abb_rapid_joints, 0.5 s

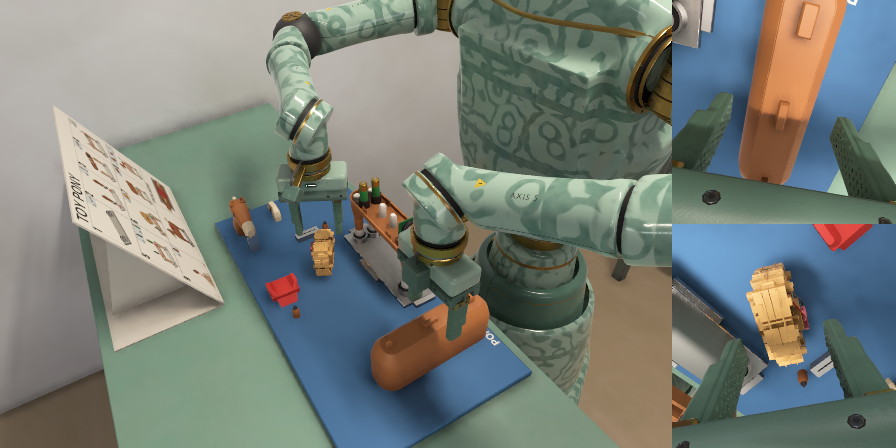R joints 94 23 -91 95 -129 105 -20, 493 -72 104, 0 0 -100, 86 -52 0, 58. L joints 109 44 -111 116 116 -88 98, 441 187 105, 0 0 -100, -3 100 0, 74. Torso joints 284. Base. Camera 740 539 657, -32 -70 -64, -87 48 -8
T_ROB_R: MoveAbsJ [93.8,22.9,-91.4,94.9,-128.9,105.2,-19.7], vmax, fine, tool0;
T_ROB_R: g_MoveTo 57.9;
T_ROB_L: MoveAbsJ [109.1,44.0,-110.9,115.8,116.1,-88.2,98.3], vmax, fine, tool0;
T_ROB_L: g_MoveTo 74.1;
Set_torso [283.6];
Set_base [0.0,0.0,0.0];

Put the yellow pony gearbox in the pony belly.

T_ROB_R: MoveAbsJ [90.5,22.7,-92.6,93.9,-130.7,102.0,-18.5], vmax, fine, tool0;
